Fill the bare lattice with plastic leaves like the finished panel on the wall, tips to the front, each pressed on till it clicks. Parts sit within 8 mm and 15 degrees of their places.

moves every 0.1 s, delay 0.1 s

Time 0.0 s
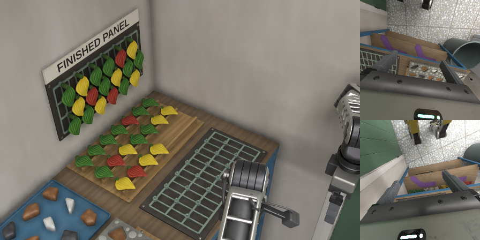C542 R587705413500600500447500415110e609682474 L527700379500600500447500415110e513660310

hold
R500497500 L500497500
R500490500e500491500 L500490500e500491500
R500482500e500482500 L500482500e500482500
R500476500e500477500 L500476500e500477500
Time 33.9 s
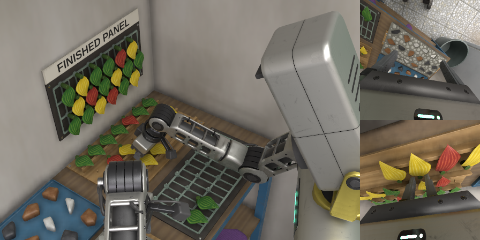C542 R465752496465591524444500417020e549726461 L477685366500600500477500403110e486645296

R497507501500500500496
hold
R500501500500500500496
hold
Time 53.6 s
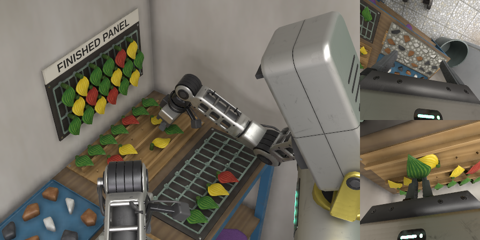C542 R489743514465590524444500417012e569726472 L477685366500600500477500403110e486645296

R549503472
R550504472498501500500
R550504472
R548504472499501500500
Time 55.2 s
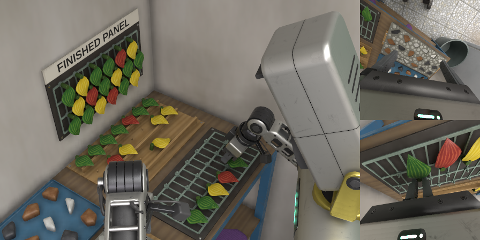C542 R532750489465591522441497419012e608732445 L477685366500600500477500403110e486645296

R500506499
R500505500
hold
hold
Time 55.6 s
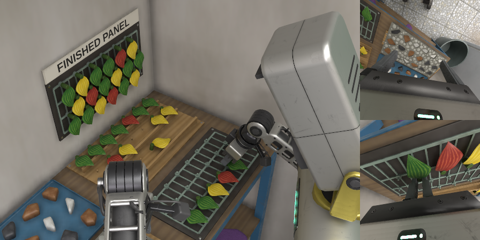C542 R532752489465591522441497419012e608732444 L477685366500600500477500403110e486645296

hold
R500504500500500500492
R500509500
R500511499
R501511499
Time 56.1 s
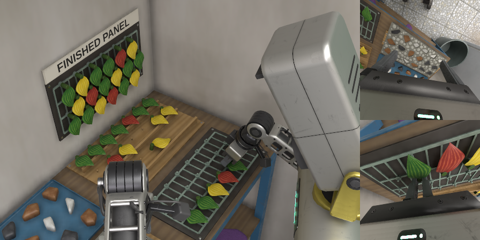C542 R532753489464590523441497419012e609732443 L477685366500600500477500403110e486645296

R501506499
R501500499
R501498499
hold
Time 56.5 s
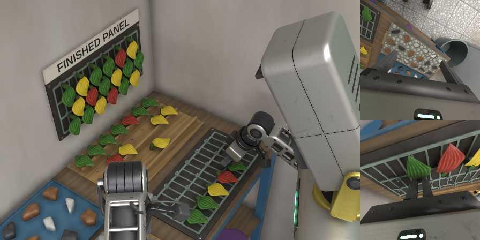C542 R532753489464591523441498419012e609732444 L477685366500600500477500403110e486645296

hold
hold
R501498499499500500512
hold
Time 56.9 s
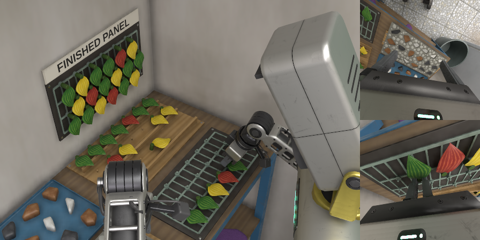C542 R532753489465591523441497419024e609732444 L477685366500600500477500403110e486645296

R500498500
R498497502
R495495503
R491491505
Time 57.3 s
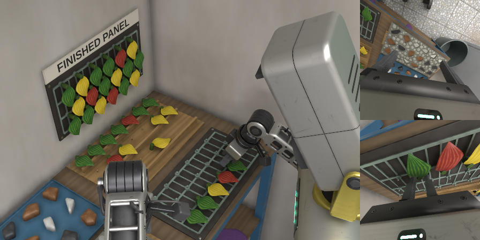C542 R531751489465591522441497419024e608732445 L477685366500600500477500403110e486645296

R487487507500499500500
R481487510500494501500
R474489512500489502500
R469492513501485503500
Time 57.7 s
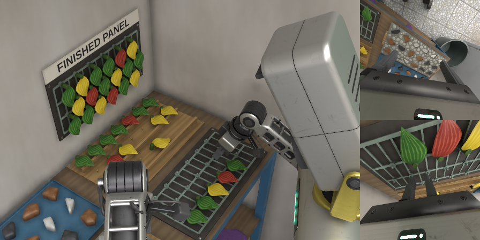C542 R523746493462590519448496415024e600732455 L477685366500600500477500403110e486645296

R467495513501483503500
R467497513500482503500
R467498513500482503500
R467499512501482504500
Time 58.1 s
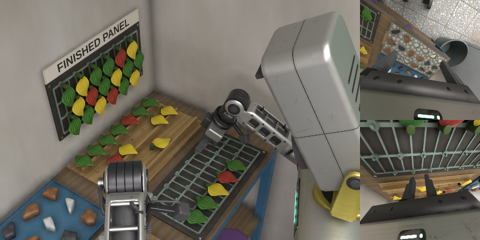C542 R509745499454589509472495404024e591729466 L477685366500600500477500403110e486645296

R467498512501482504500
R467498512500482504500
R468499512500483503500
R469499512501483503500e473489515
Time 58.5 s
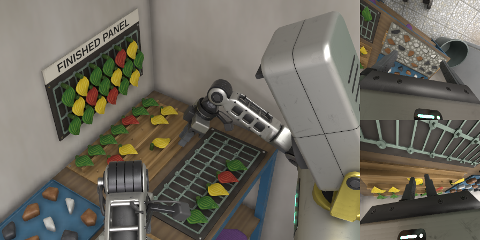C542 R495744504449586496499495400024e581725475 L477685366500600500477500403110e486645296

R471498511501482504500
R475498508501482504500
R479499507501483503500
R483499506501483503500
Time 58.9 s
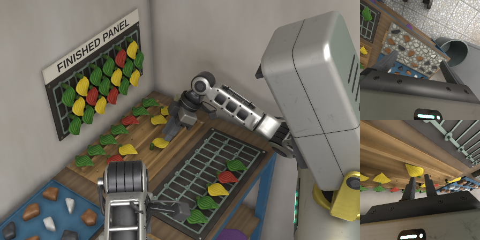C542 R484744508448584483525496403024e571719481 L477685366500600500477500403110e486645296

R487499504500482504500
R491499502500482504500
R494499500501484503500
R497500500501490502500
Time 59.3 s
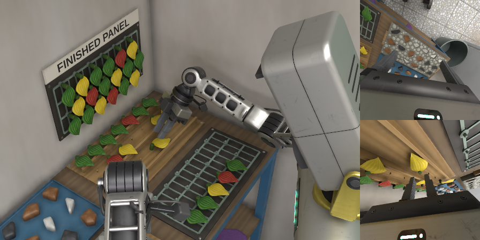C542 R479743509450581470549499413024e564714484 L477685366500600500477500403110e486645296

hold
R501500500
hold
R500500500
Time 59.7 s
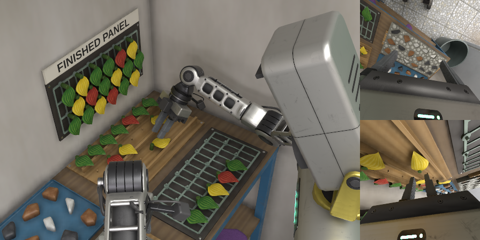C542 R479743509450581469552499415024e563714485 L477685366500600500477500403110e486645296

R498504499
R495509497
R491514495
R489517493
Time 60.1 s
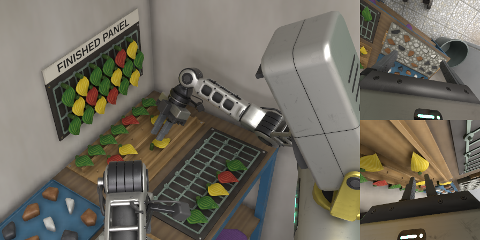C542 R477747508450581469552499415024e562715483 L477685366500600500477500403110e486645296

R490517493
R492514495500500500496
R494510496
R496506498500500500496
